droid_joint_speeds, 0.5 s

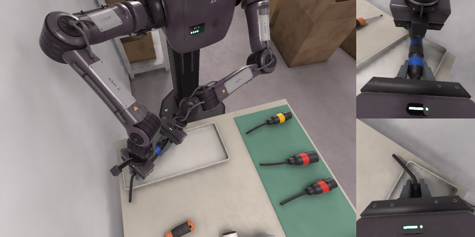R joints -53 135 23 98 -61 2 15, 492 -443 32, 7 -36 -93, -88 -46 11, 23. L joints 49 -5 -79 79 -23 -31 -116, 437 -334 37, 32 -78 -54, -89 -44 11, 35. Torso joints 651. Camera 728 -309 757, -47 12 -87, 37 93 -7

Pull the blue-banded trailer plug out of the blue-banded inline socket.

[0.00, 0.00, 0.00, 0.00, 0.00, 0.00, 0.00, 1.00, 0.02, -0.03, 0.08, -0.04, -0.20, 0.01, 0.03, 1.00, 0.000]
